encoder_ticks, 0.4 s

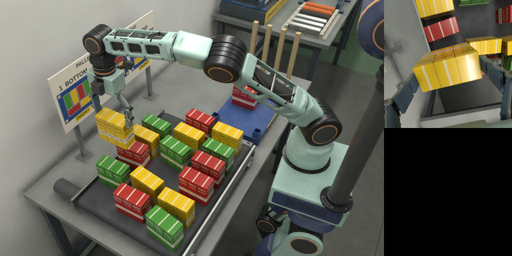R joints -32 47 -37 57 27 82 97, 634 161 296, 1 1 -100, -100 9 -1, 114. Torso joints 424. Base. Camera 56 843 1065, 29 -66 -69, -91 -41 0
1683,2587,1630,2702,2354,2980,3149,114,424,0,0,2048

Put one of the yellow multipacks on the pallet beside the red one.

1728,2480,1607,2898,2314,2901,3019,100,424,0,0,2048
